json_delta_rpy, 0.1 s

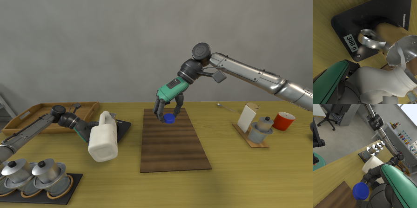R 498 -42 438, 3 0 -100, -34 94 -1, 32, tips 14 23 124, 23 71 126, 6 67 126, -10 43 56, -22 42 51. L 589 239 277, 0 -100 -3, 2 -3 100, 61, tips 8 -6 124, 21 -82 126, 5 -84 126, -12 -88 121, -27 -90 109. Base. Head 0 24. Camera 157 1 703, 85 0 -53, 0 -100 0

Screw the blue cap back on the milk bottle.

{"right": {"grip": 0.17}, "left": {"grip": 0.48}}
